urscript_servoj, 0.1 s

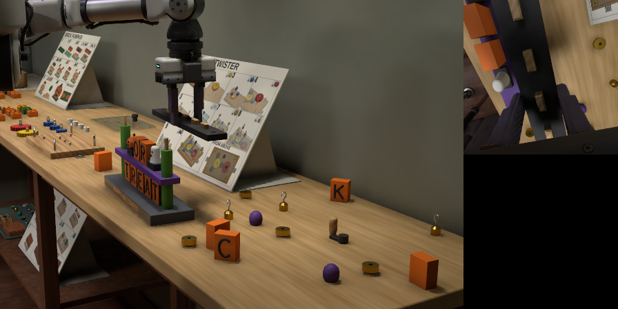R joints -75 96 81 121 81 94 49, 639 99 187, 1 0 -100, 100 -10 1, 39. Torso joints 655. Base. Camera 16 -1101 434, 51 83 -23, 86 -52 0
servoj([-1.3057, 1.6752, 1.4212, 2.1095, 1.4100, 1.6422, 0.8486])
rq_move(164)
set_torso([0.655])
set_base([0.000, 0.000, 0.0000])

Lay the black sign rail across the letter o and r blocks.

servoj([-1.4678, 1.6739, 1.3793, 2.1516, 1.3812, 1.6746, 0.9627])
rq_move(187)
set_base([0.000, 0.000, -0.0003])
